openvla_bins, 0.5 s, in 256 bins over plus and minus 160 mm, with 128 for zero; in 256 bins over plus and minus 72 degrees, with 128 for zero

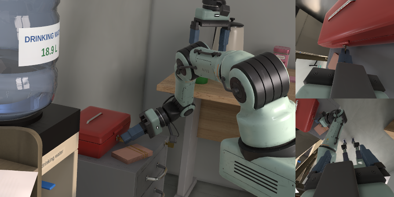R 184 -151 1508, -9 95 30, 90 -6 43, 94. L -73 131 1624, -86 49 -14, 17 53 83, 2. Camera 660, 9 -95 -30

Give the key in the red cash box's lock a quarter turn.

128 128 128 128 128 128 255 128 128 128 119 126 130 73
